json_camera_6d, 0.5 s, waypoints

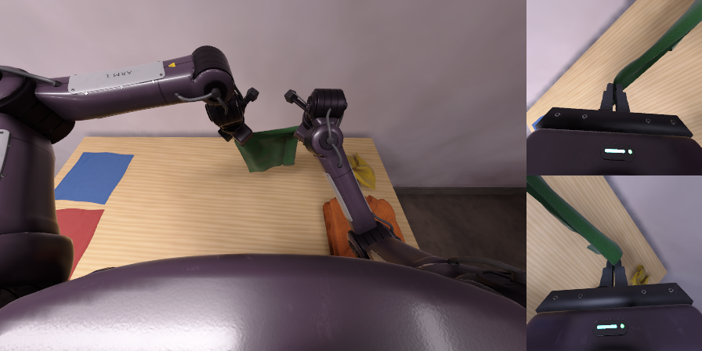R 136 -140 596, 0 7 100, 58 -81 6, 3. L -82 -133 590, 1 6 100, 71 71 -5, 4. Base. Head 0 58. Camera 1593, 0 -52 -85
{"right": {"position": [0.136, -0.140, 0.596], "rotation": [-0.816, -0.577, 0.036, 0.578, -0.814, 0.058], "gripper": 0.003}, "left": {"position": [-0.082, -0.133, 0.590], "rotation": [0.707, -0.706, 0.041, 0.707, 0.705, -0.048], "gripper": 0.004}, "base": [0.000, 0.000, 0.000], "head": [0.000, 1.014]}

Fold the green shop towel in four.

{"right": {"position": [0.136, -0.141, 0.596], "rotation": [-0.817, -0.576, 0.037, 0.577, -0.815, 0.056], "gripper": 0.002}, "left": {"position": [-0.084, -0.133, 0.591], "rotation": [0.710, -0.703, 0.047, 0.705, 0.708, -0.045], "gripper": 0.006}, "base": [-0.014, 0.109, 0.000], "head": [0.000, 1.014]}
